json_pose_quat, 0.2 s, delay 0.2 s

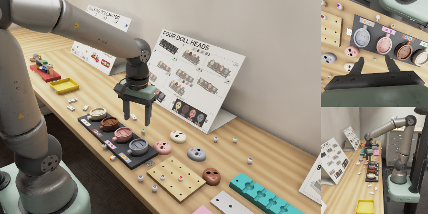R 338 -45 89, 0 0 -100, -40 92 0, 63. Base. Camera -98 -594 558, 60 61 -52, 73 -68 5
{"arm": {"position": [0.338, -0.045, 0.089], "rotation": [0.000, 0.204, -0.979, 0.001], "gripper": 0.063}, "base": [0.000, 0.000, 0.000]}

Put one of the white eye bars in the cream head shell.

{"arm": {"position": [0.396, 0.044, 0.082], "rotation": [-0.001, 0.513, -0.858, -0.001]}}
